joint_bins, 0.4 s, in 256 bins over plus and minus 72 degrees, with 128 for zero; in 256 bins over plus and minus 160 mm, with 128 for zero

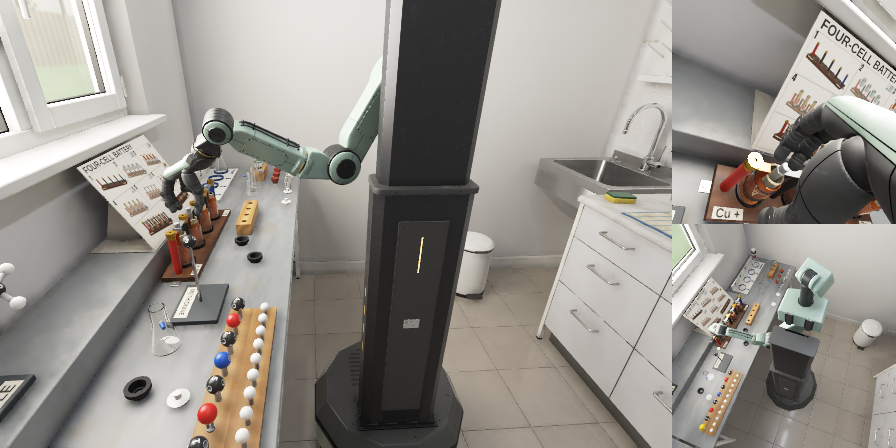R joints -107 25 93 -23 -87 33, -36 630 235, 2 2 -100, 38 93 2, 54, tips 19 20 149, 31 93 150, 8 93 150, -13 48 79. Torso joints 774. Base. Camera -968 273 627, 90 -6 -44, -6 -100 1

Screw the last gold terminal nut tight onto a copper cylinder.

135 120 151 153 122 92 153 128 125 128 128 131 128 128 131 128 128 128 128 128 128 128 128
